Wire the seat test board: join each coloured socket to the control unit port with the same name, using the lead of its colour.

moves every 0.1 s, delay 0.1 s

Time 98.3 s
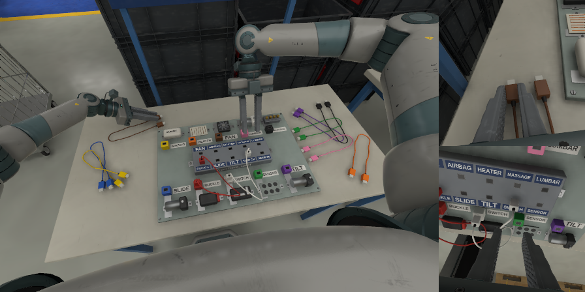C558 R529622346509585449598501519033e601551350 L427661398571562533542500409019e368588296 E489557

L508459497498496504500e484464500
L510445495497494505500e481451501
L511436495497494506500e482442502
L511433494497493506500e485438503
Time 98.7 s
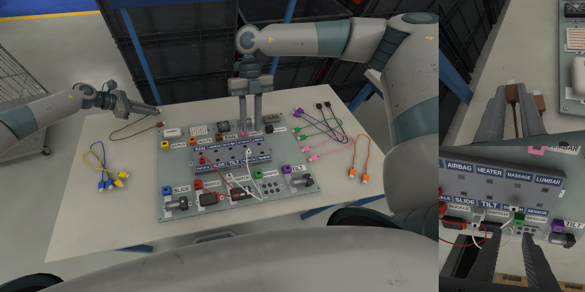C558 R529622346509585449598501519033e601551349 L429649397567565535547500412019e364579295 E489557

Re499498502 L512433494496493506500e490440503
L512433494496493506500e495439505
L512432493496493506500
L512432493496493506500
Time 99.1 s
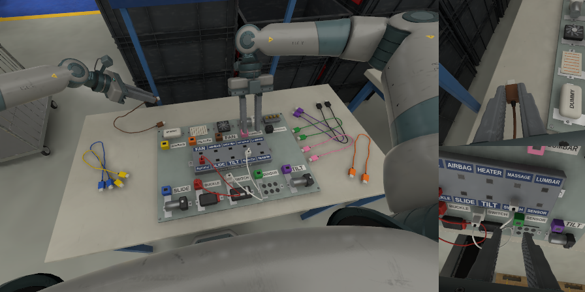C558 R529622346509585449598501519033e601550350 L433628396559571538554500416019e359559295 E489557

L512432493496493506500
L512432494495493506500
L512432494495493506500
L512432494495492506500e514446504
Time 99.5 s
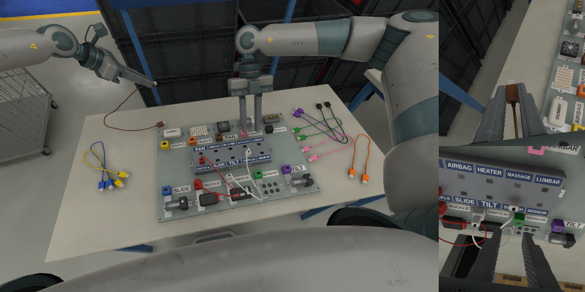C558 R529622346509585449598501519033e601550350 L437607394552576539560500420019e359540296 E489557

L511433494495492505500e516447503
L512432494495493505500
L511432494495493505500
L512433494495493506500
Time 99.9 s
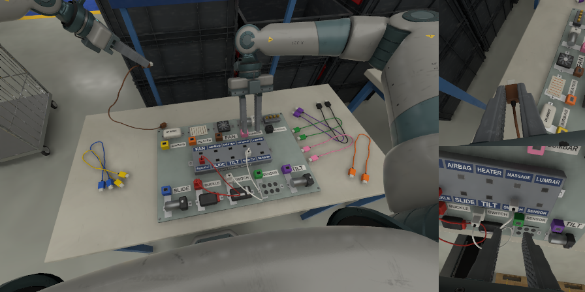C558 R529622346509585449598501519033e601550350 L440586393544581539566500425019e363523296 E489557

L511438494495492506500
L511444493495493505500
L509451494495493505500
L507455496495493505500e525467504
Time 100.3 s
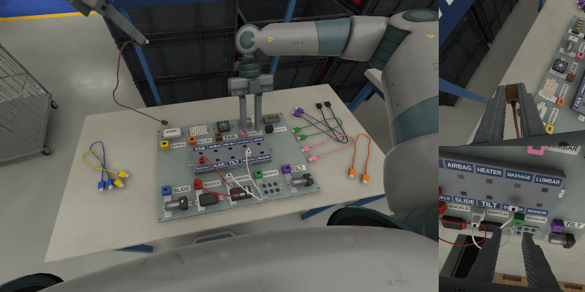C558 R528622346509585449598501519033e601550350 L443567391536586537572500431019e369509296 E489557

L503458498495492505500
L501459499495492505500
L500458498495492505500
L500455497494493505500
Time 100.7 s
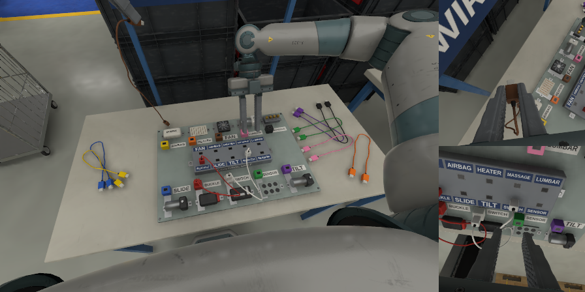C558 R528622346509585449598501519033e601550350 L444554391528589535578500437019e376499297 E489557

L501453493494493504500
L503451489494493504500
L505451484494493504500
L507453479494492504500e528471496
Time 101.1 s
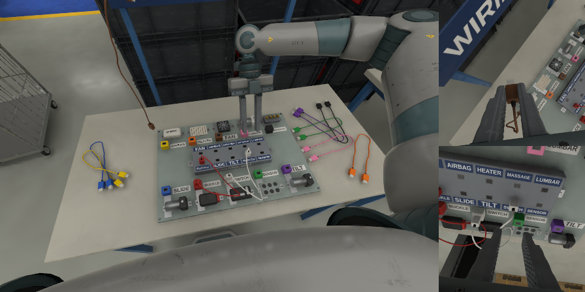C558 R528622346509585449598501519033e601550349 L445539389522593531582500443019e384491297 E489557

L510464475494492504500
L512479470494492504500
L514492466494493504500
R498498499500500500503 L515498462494493504500
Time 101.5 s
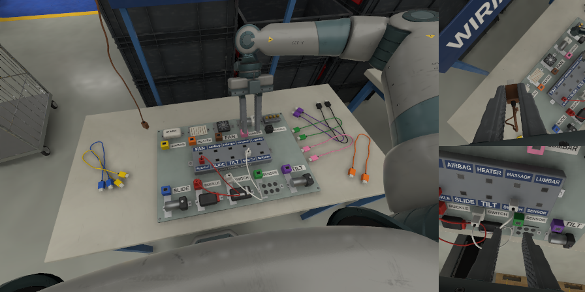C558 R528622346509585449598501519033e600550350 L448529382515595526587500451019e390482294 E489557

R493491499500501500500 L516501459493493503500
R486481499500502500500 L518502457493493503500
R473470499500504500500 L518502457493493503500e510485490
R460465500500505500503 L517503458493493503500
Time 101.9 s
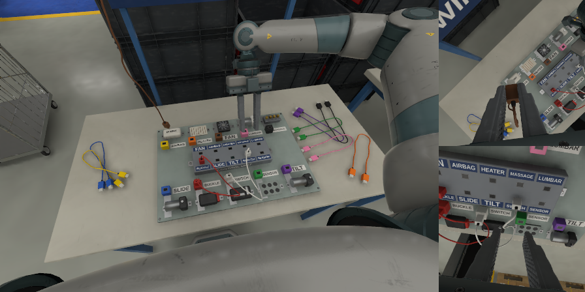C558 R526619346509585448598501518036e599549350 L453529370510597521591500458019e392477290 E489557

R448469500500506500500 L516503460493493503500
R439479500500506500500 L514504463493492503500
R434489500500506500500 L512504468493492502500
R431497501500506500504 L510505472493492502500
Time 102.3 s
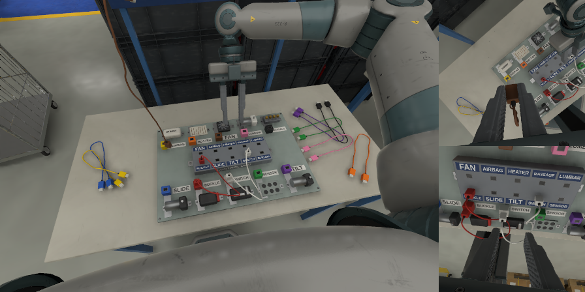C557 R510610346505585448599501511039e589545354 L458530358505599514594501465019e395472287 E489557

R431502500500506500500 L507509477493493502500
R431506500500507500500 L505515481493493502500
R432510500500507500500 L503527486492493502500
R433514500500507500500 L502538490493493501500e504509514
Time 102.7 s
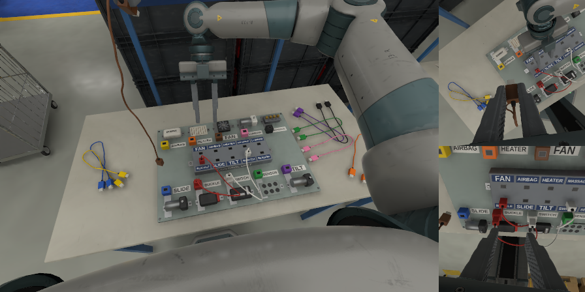C558 R489611347503585447600500505043e570545357 L460534351502600507596500473019e398470286 E489557

R435521500500506500500e440513499 L500545494494494501500e502511516
R440528500501506500503 L499546496495495501500
R450534499501506500500 L500541498
R461538499501505501500 L500536498
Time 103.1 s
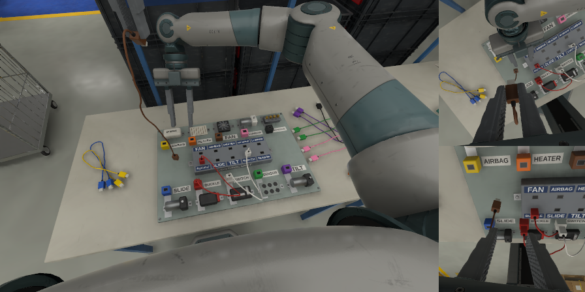C558 R468618347500585447600499498046e552549358 L460548349500600500598500479019e399473290 E489557

R474535499501504501500 L501529498
R483528500501504501500 L501523498
R491518499 L502514498
L501507499
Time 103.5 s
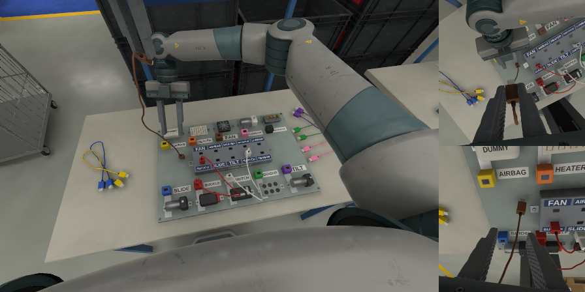C558 R460628347497585447600499493046e542556356 L460557349500600499598500480019e398476293 E489557

hold
R501500499500500500500 L501500499
R501499499
hold
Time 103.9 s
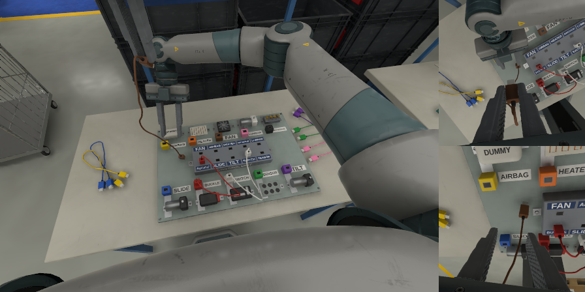C558 R459630347496585448600500493046e541557356 L460559349500600500598500480019e397477294 E489557

hold
hold
hold
hold
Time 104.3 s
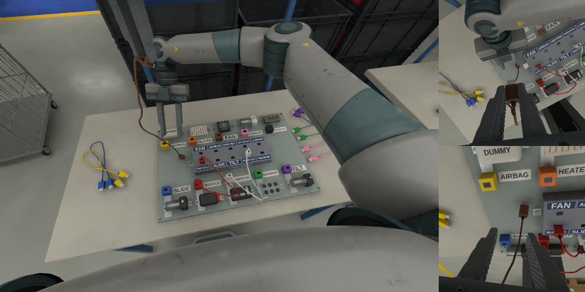C558 R459630347496585447600500493046e541558356 L460559349500600500598500480019e397477294 E489557

R504505497503500500500
R507513495506500499500
R511524492510500498500
R514533490514500498500
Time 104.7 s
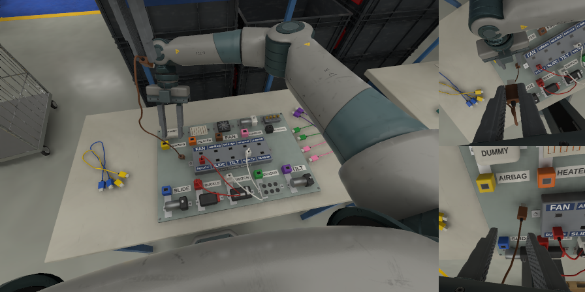C558 R460632347497587450600499493046e542557356 L460559349500600500598500480019e397477294 E489557

R513539488516500498500
R511541487516500498500
R507539486512500498500
R504536487508499499500
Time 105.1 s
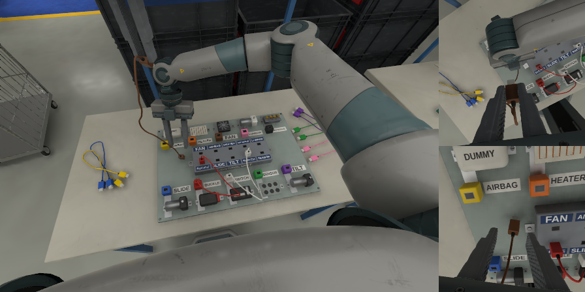C558 R463644343499594465600498492046e545558357 L460558349500600500598500480019e397477294 E489557

R502529489
R501522491
R501513495
hold
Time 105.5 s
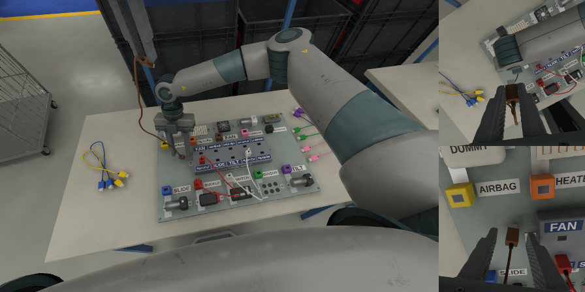C558 R464654340500595470600497493046e544561356 L460559349500600500598500480019e397477294 E489557

hold
R501500499500500500460
R501499499500501500460
R501499499500501500472
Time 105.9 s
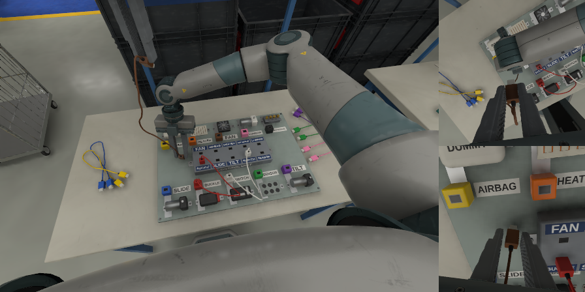C558 R464655340500595470600497493019e544562356 L460559349500600500598500480019e397477294 E489557

hold
hold
hold
R502487500500499500500
R503473500
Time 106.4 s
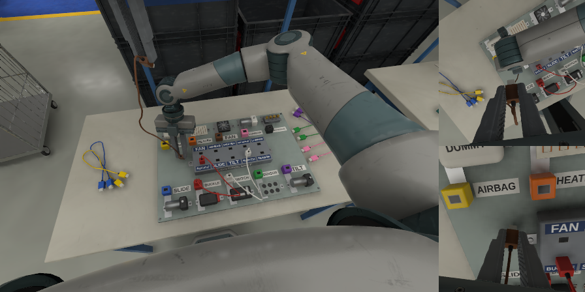C558 R464655340500595470600497492019e544562356 L460559349500600500598500480019e397477294 E489557

R505453502498497500500
R508439502495496500500 L501500497
R512429505494494500500 L501506489498498500500
R517426507493494500500 L500513479495497501500
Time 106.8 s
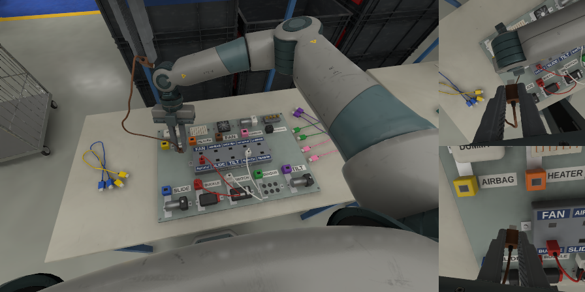C558 R466641341501595468600498495019e546556357 L460559349500600499598500480019e397477294 E489557

R526430512493493500500 L500524464492495502500
R537438518492493500500 L501534454489494502500e498506505
R549452525492493500500 L505545452486492502500e502510512
R558465529492494500500 L511553458485491502500
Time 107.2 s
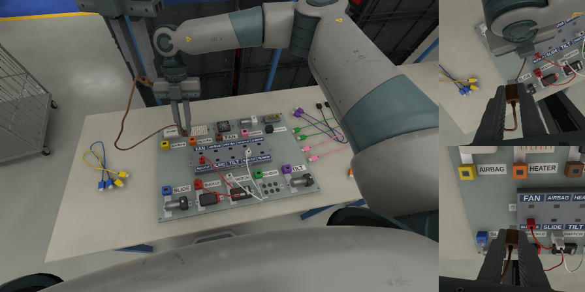C557 R474620345503592461600498503019e553545358 L460567339499600491599500485019e396477294 E489557

R565478533492494500500 L519559474485491502500
R568487535493494500500 L525562491485491501500
R569493536493493500500 L530563507485492500500
R569497535493493499500 L531562516485492500500
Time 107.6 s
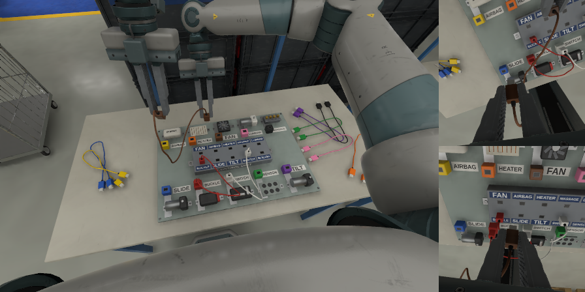C557 R493612356505588454600499509019e567543358 L466585331498597474600500495019e401484303 E489557

R564498532494494499500 L531562521486492500500
R558499528494494499500e521502497 L530562523486491500500e538563548
R546499522496495499500e513501498 L528564521486491499500
R535498516497496499500 L526565519487491499500
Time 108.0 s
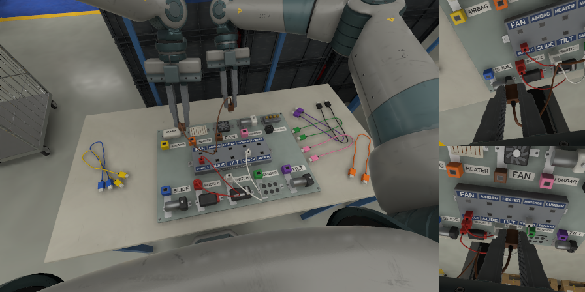C558 R511612365508585448599499515019e578544356 L474602337501592460600501503019e411501319 E489557

R521499509 L520568515487492498500
R510499504499499499500 L515569511487492498500e519583526
L509566505488492498500e509584519
L505560502490493498500
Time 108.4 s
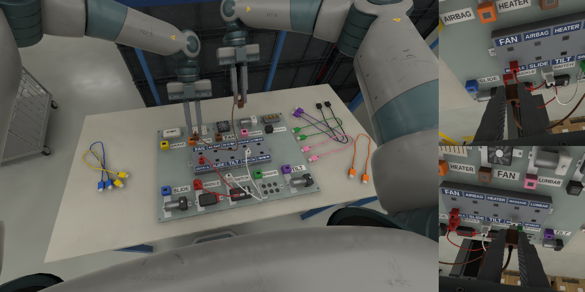C558 R520612370511584446598499519019e581544355 L482626343507583445599501513019e420524330 E489557

L502549499493495499500
L501537498
L500522498
hold
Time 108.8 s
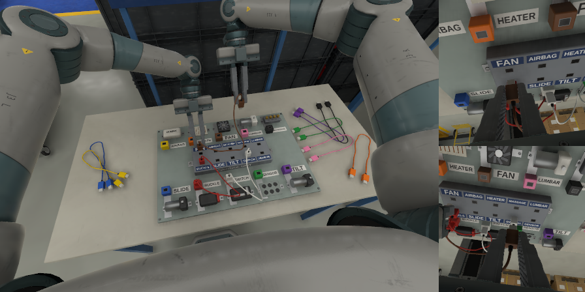C558 R520612370511583446598499519019e581544355 L483641343511578439598501518019e422544333 E489557

hold
L499501499
hold
hold
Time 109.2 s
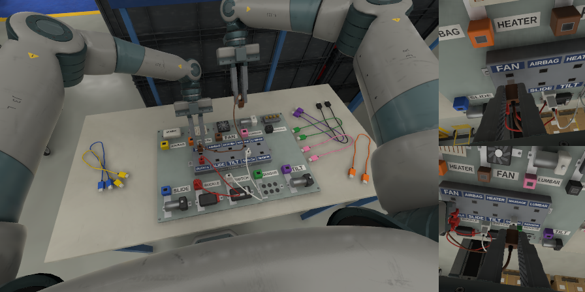C558 R520612370511583446598499519019e581544355 L483644343511578439598501519019e423546334 E489557

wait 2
R499498498 L499499498
R498498498 L498499498
hold
R498499498
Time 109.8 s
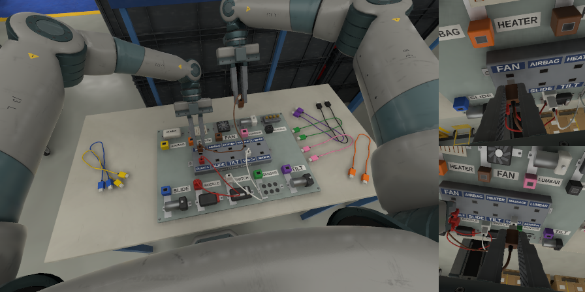C558 R520612370511583446598499519019e581544355 L483644343511578439598501519019e422546334 E489557

hold
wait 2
L500503498
L500506499499500500500
L500509499
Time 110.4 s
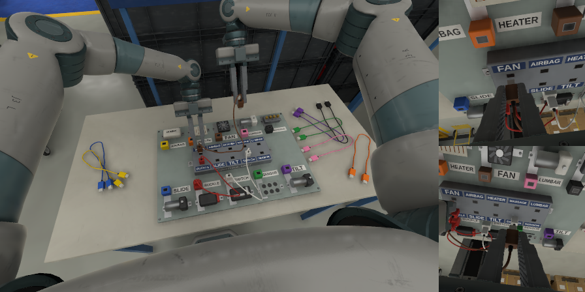C558 R520612370511583446598499519019e581544355 L483644343511578439598501519019e422546333 E489557

L499509499
L499507498
L499506498
hold
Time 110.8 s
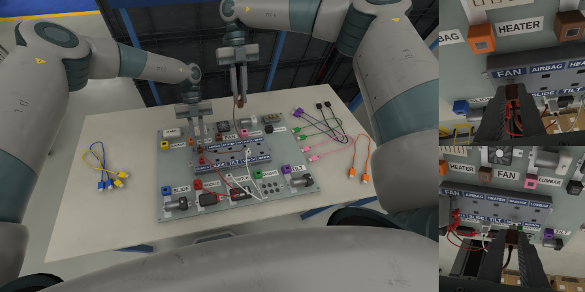C558 R520612370511583446598499519019e581544355 L483647343511578438598501519019e423549334 E489557

hold
L500502498
hold
hold
